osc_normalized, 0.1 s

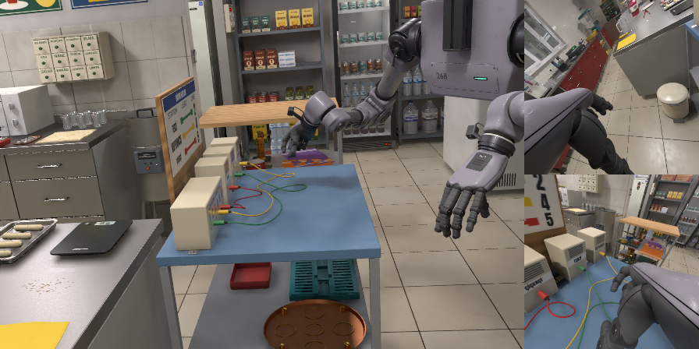R 325 -500 141, 43 -11 -90, -36 -93 -5, 31, tips 15 14 109, 24 78 111, 5 43 74, -11 40 66, -27 38 59. L 412 289 186, 0 0 -100, -100 0 0, 96, tips 15 12 123, 26 -105 124, 5 -106 125, -16 -106 122, -40 -102 103. Base. Camera 1168 897 596, -45 -84 -30, -87 49 -9

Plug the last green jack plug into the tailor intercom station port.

done
